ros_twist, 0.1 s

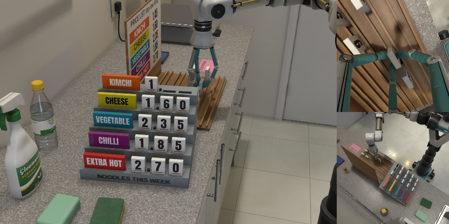R 472 -448 56, 0 0 -100, -49 87 0, 17, tips 0 -16 200, 12 6 201, -13 7 199. Base. Camera 227 921 728, 22 -84 -49, -97 -26 0

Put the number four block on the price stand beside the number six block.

twist: {linear: {x: 0.001, y: 0.026, z: 0.152}, angular: {x: 0.00, y: 0.02, z: -0.46}}
gripper: {position: 0.002}
thumb: {thumb_x: 0.000, thumb_y: 0.000, thumb_z: 0.000}
index: {index_x: 0.000, index_y: 0.000, index_z: 0.000}
middle: {middle_x: 0.000, middle_y: 0.000, middle_z: 0.000}
cmd_vel: {linear: {x: 0.000, y: 0.000}, angular: {z: 0.00}}
